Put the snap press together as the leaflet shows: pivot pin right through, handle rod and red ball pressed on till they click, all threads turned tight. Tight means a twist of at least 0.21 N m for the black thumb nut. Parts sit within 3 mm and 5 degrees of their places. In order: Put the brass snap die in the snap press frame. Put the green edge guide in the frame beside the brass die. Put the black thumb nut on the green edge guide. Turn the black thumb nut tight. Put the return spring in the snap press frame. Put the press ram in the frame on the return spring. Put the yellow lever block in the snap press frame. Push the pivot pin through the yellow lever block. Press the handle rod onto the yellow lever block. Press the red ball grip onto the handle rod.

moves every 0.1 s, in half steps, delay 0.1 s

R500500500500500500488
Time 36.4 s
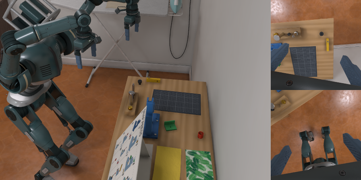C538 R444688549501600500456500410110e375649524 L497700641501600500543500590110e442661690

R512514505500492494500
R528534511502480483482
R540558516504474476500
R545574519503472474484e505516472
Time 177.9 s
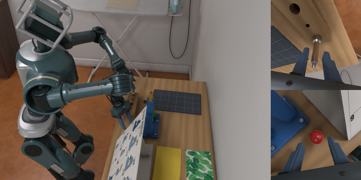C538 R492779534534590474439500421049e485680494 L498770608534591526440500580029e446709660

L512532508
L508526507
L505518506
L503510503
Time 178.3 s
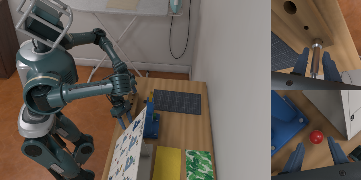C538 R492779534534590474439500421049e485680494 L500776610534591526440500580029e445712660

hold
L502502501500500500471
hold
L500500500
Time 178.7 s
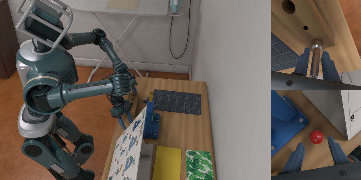C538 R492779534534590474439500421049e485680494 L501777610534591526439500580021e445712660

hold
hold
hold
L500492500
L500482500
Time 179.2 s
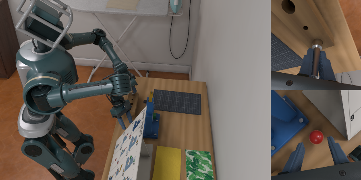C538 R492779534534590474439500421049e485680494 L501777610534591526439500580013e445712660

L500466500
L500450500
L504440493502504501500
L506440481500512500500
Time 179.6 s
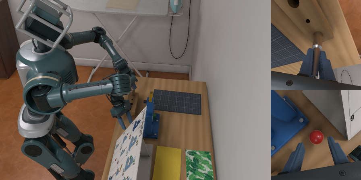C538 R492779534534590474439500421049e485680494 L501769610534591525440500580013e445709660

L512438466500522500500
L521434452500530500500
L526432441500536500500
L530430434500542500500
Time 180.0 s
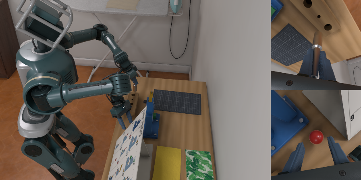C538 R492779534534590474439500421049e485680494 L504755601537591519455500589013e449704659

L531430430501548498500
L530430428501552498500
L530432428498554499500
L530434428498552499500
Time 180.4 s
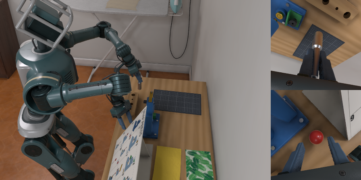C538 R492779534534590474439500421049e485680494 L510740586542591505490499600013e455697653

L530438428500552500500
L531438426500554500500
L531438424498554499500
L531442426499550498500
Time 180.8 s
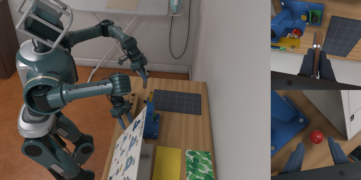C538 R492779534534590474439500421049e485680494 L517727570540591488530500595013e461691644

L529456431501546498500
L525476438500540500500
L518490455498530499500
L508496479
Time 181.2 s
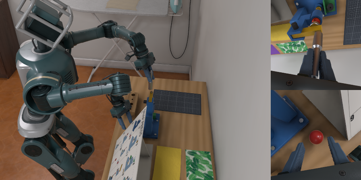C538 R492779534534590474439500421049e485680494 L523719556534591475559500581013e467687633

hold
hold
hold
L500504500
L500510500
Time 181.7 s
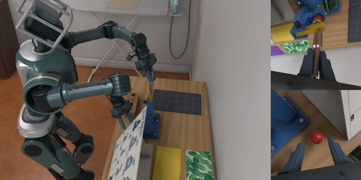C538 R492779534534590474439500421049e485680494 L523719554534590474561500579013e468687632

L500510500
L499508502
L499512502
L500516500
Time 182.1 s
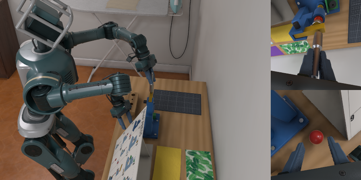C538 R492779534534590474439500421049e485680494 L523721554534591474561500579013e468688632

hold
L500502500
hold
hold
L500502500
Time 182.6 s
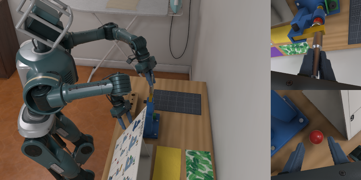C538 R492779534534590474439500421049e485680494 L524723554534591474561500579013e468689632

L498508501
L495520503501500502500
L493530504505500506500
L490546505505500510500
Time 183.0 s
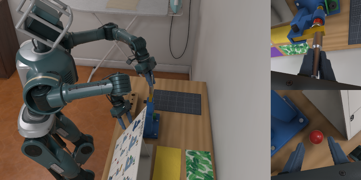C538 R492779534534590474439500421049e485680494 L523724554534590474561500579013e467690632

R500502500 L488558507506500514500
L485566508507500517500
L488570507
hold
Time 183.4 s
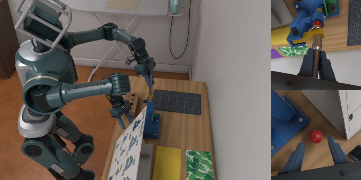C538 R491779534534590474439500421049e485680494 L522725555534591475561499579014e467690632

L492566506506500516500
hold
hold
L498544501502500509500
L502522499499502504500
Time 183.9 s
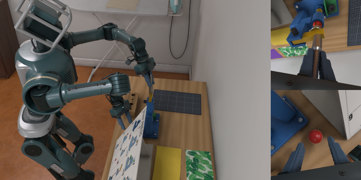C538 R491779534534590474439500421049e485680494 L522725555533591475561499579014e467691632

L507506496498502501500
L507494496496500499500
L507492496497500497500
hold
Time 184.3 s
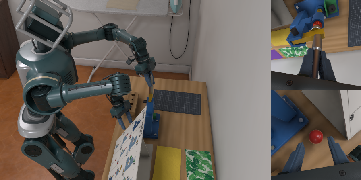C538 R492779534534590474439500421049e485680494 L523725555532592475562500579013e468690632

hold
hold
R508522494e505526485
R516542488502500501500e507548477
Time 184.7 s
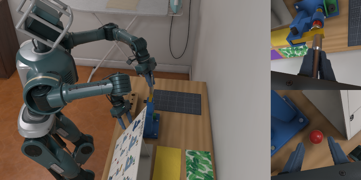C538 R492780534534590474439500421049e485680494 L523725555532592475562500579013e468690632

R517544486e506552475
R511532491e503546476
R506522493e501536484
R505514497
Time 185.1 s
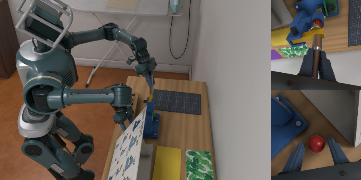C538 R495788532533591474439500421049e486690489 L523725555532592475562500579013e468690632

R504508499 L501496496
L499500496
hold
hold
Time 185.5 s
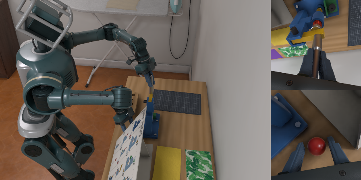C538 R496789532533591474439500421049e486693488 L523725555533591475561499579013e468690632

hold
R500500500500500500460 L501502496496500499513
R501500498500500500460
R501500498500500500460
R500500500500500500464
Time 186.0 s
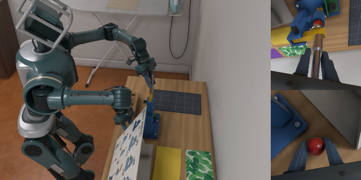C538 R496789531533591474439500421035e486693488 L523725554533591475561500579026e468690632

hold
hold
L498492501
L492480506
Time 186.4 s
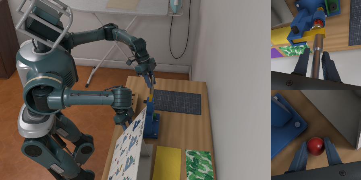C538 R496789531533591474439500421033e486693488 L523725554533591474561500579026e467691632

R500492500 L486462512
R500480500 L483448516
R500460500 L478444518
R501442502500498500500 L472448525
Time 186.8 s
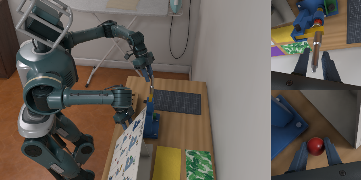C538 R496786532533591474439500421033e486691488 L520716557533591474561500579026e466687634

R503426505 L462452535
R506410508500498500500 L453450544
R509400511498496499500 L445450552
R513394512 L439450559
